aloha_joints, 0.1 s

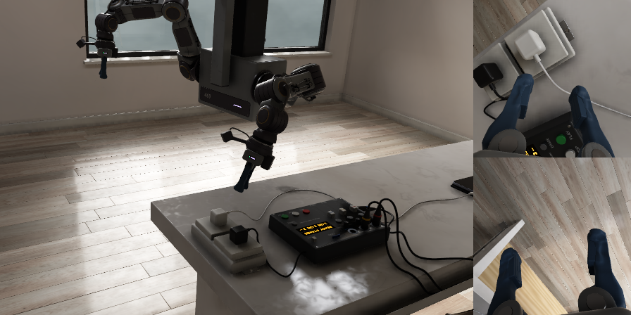R joints 154 -13 -52 101 -61 -50 -143, 372 -330 237, 12 4 -99, -47 -88 -9, 72. L joints 134 56 34 62 61 -34 38, 464 488 133, 36 -11 -92, -82 -50 -26, 40. Torso joints 505. Base. Camera 1284 1260 645, -67 -65 -37, -72 69 7
[2.335, 0.973, 0.600, 1.081, 1.064, -0.591, 0.664, 0.56, 2.696, -0.222, -0.903, 1.762, -1.063, -0.877, -2.492, 1.00, 0.505, 0.000, 0.000, 0.000]

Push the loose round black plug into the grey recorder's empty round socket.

[2.392, 1.128, 0.658, 1.151, 1.061, -0.585, 0.742, 0.56, 2.695, -0.224, -0.903, 1.763, -1.062, -0.876, -2.493, 1.00, 0.505, 0.000, 0.000, 0.000]
